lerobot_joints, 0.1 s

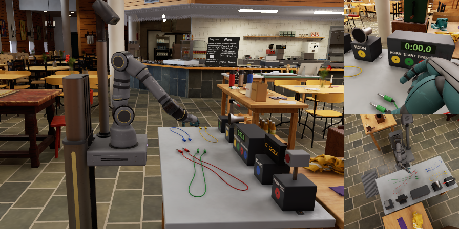R joints -12 -6 -34 142 -102 -43 115, 404 33 175, 4 69 -73, 100 -7 -1, 38, tips 13 4 105, 13 73 105, 5 37 62. Torso joints 523. Base. Camera 207 -1450 588, 6 97 -23, 100 -6 2
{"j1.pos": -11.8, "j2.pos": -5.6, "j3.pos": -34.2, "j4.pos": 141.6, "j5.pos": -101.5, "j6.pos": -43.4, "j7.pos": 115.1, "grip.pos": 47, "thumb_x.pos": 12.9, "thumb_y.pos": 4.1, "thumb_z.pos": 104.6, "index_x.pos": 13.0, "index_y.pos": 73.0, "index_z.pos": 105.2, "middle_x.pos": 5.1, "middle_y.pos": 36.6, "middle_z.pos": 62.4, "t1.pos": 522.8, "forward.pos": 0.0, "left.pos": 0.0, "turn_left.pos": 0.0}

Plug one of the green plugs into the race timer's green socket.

{"j1.pos": -12.3, "j2.pos": 11.2, "j3.pos": -34.3, "j4.pos": 137.9, "j5.pos": -81.5, "j6.pos": -53.3, "j7.pos": 102.3, "grip.pos": 27, "thumb_x.pos": 12.9, "thumb_y.pos": 16.5, "thumb_z.pos": 104.6, "index_x.pos": 13.0, "index_y.pos": 61.1, "index_z.pos": 105.2, "middle_x.pos": 4.9, "middle_y.pos": 36.4, "middle_z.pos": 62.7, "t1.pos": 522.8, "forward.pos": 0.0, "left.pos": -0.1, "turn_left.pos": 0.0}
